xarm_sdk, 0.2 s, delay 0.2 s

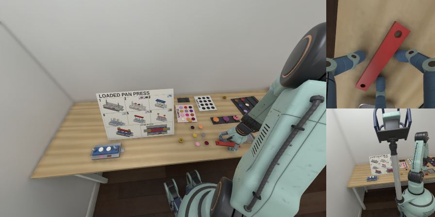R 174 -278 14, 1 -1 -100, 91 -42 1, 56, tips 0 -36 146, 31 18 146, -31 18 146. Base. Camera 50 185 659, 61 -21 -77, -33 -95 0
arm.set_servo_cartesian([173.6, -278.4, 14.5, 179.5, 0.2, 65.2])
arm.set_gripper_position(332)
arm.move_thumb(0.0, -35.6, 146.3)
arm.move_index(31.3, 17.6, 146.3)
arm.move_middle(-31.0, 18.0, 146.4)
base.move(0.0, 0.0, 0.0)

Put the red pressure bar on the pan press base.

arm.set_servo_cartesian([173.3, -278.7, 12.6, 179.6, 0.4, 65.2])
arm.set_gripper_position(197)
arm.move_thumb(0.0, -24.6, 146.2)
arm.move_index(21.3, 12.6, 146.3)
arm.move_middle(-21.0, 12.0, 146.4)
base.move(-0.2, 0.1, 0.0)
